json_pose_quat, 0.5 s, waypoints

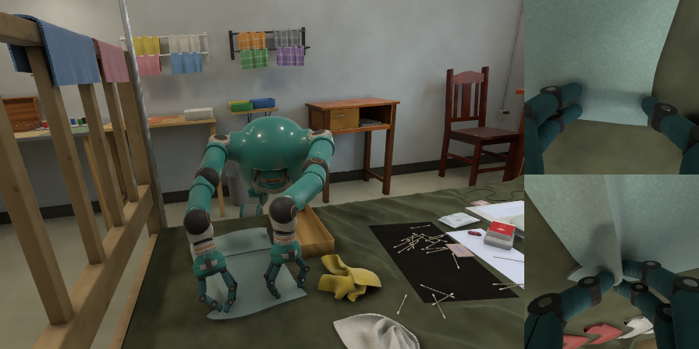R 879 -70 20, 39 31 -87, -38 91 15, 1, tips 0 -6 142, 12 15 144, -12 9 148. L 797 102 21, 8 3 -100, -49 87 -1, 58, tips 0 38 146, 12 -36 147, -12 -37 147. Base. Camera 1486 151 597, -94 -14 -32, -12 99 -6
{"right": {"position": [0.879, -0.070, 0.020], "rotation": [0.228, -0.173, 0.950, 0.122], "gripper": 0.001, "thumb": [0.000, -0.006, 0.142], "index": [0.012, 0.015, 0.144], "middle": [-0.012, 0.009, 0.148]}, "left": {"position": [0.797, 0.102, 0.021], "rotation": [0.040, -0.254, 0.966, 0.003], "gripper": 0.058, "thumb": [0.000, 0.038, 0.146], "index": [0.012, -0.036, 0.147], "middle": [-0.012, -0.037, 0.147]}, "base": [0.000, 0.000, 0.000]}

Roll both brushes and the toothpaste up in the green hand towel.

{"right": {"position": [0.879, -0.071, 0.018], "rotation": [0.227, -0.172, 0.951, 0.121], "gripper": 0.000, "thumb": [0.000, 0.016, 0.129], "index": [0.012, 0.004, 0.139], "middle": [-0.012, -0.019, 0.133]}, "left": {"position": [0.797, 0.100, 0.015], "rotation": [0.048, -0.254, 0.966, 0.007], "gripper": 0.053, "thumb": [0.000, 0.034, 0.146], "index": [0.012, -0.032, 0.147], "middle": [-0.012, -0.033, 0.147]}}
